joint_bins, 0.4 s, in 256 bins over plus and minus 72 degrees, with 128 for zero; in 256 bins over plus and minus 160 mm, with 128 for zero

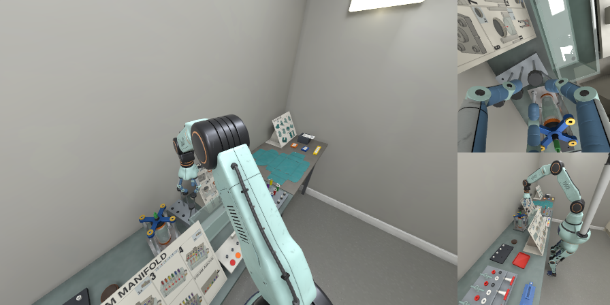R joints 15 33 85 2 57 -145, 541 -145 243, 0 0 -100, -63 78 0, 39, tips 0 -28 146, 23 13 147, -24 14 146. Torso joints 309. Base. Camera 29 143 804, 57 -63 -53, -74 -67 0

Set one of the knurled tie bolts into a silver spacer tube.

130 130 134 131 117 124 69 128 128 128 128 128 128 128 128 128 128 128 128 128
